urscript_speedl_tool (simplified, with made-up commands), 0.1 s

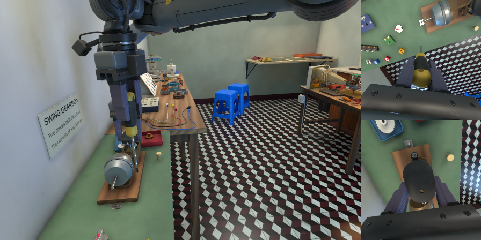R -182 296 665, 0 100 0, 100 0 5, 54. L -114 138 436, 1 100 0, 45 0 89, 30. Base. Camera 409, -2 35 94, 100 4 0

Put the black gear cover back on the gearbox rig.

right: speedl(in_tool([-0.002, -0.001, 0.050, 0.00, 0.00, 0.00]), a=5)
right: rq_move(136)
left: speedl(in_tool([0.000, 0.000, 0.000, 0.00, 0.00, 0.00]), a=5)
left: rq_move(254)
set_base([0.000, 0.000, 0.00])
